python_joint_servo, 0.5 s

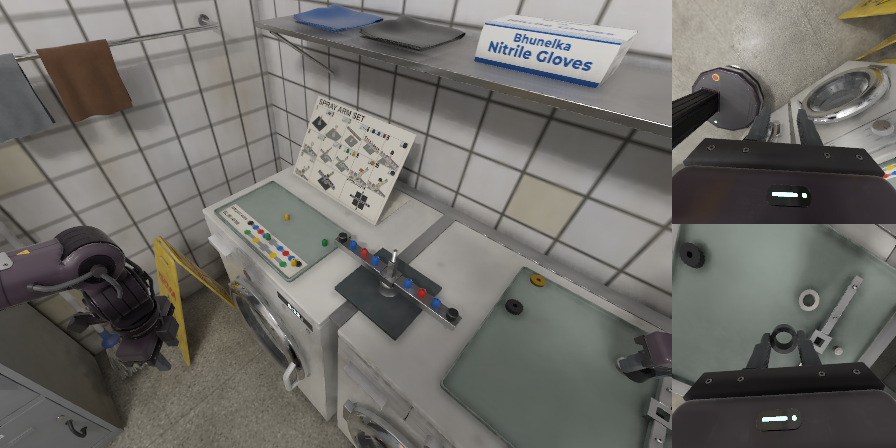R joints 93 91 -107 97 -64 -5 -78, 420 -520 106, 21 -3 -98, -12 -99 1, 37. L joints 93 81 -114 115 -71 -9 43, 362 370 77, 0 1 -100, 98 18 0, 38. Torso joints 811. Base. Camera 136 8 678, 72 8 -68, 11 -99 0
right.servo_j([1.621, 1.592, -1.874, 1.691, -1.111, -0.083, -1.367])
right.gripper.move(0.037)
left.servo_j([1.620, 1.407, -1.985, 2.007, -1.239, -0.150, 0.757])
left.gripper.move(0.038)
torso.move(0.811)
base.move(0.000, 0.000, 0.000)

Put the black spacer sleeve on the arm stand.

right.servo_j([1.695, 1.388, -1.892, 1.869, -1.188, -0.143, -1.066])
right.gripper.move(0.000)
left.servo_j([1.567, 1.408, -1.937, 2.002, -1.238, -0.158, 0.751])
torso.move(0.814)
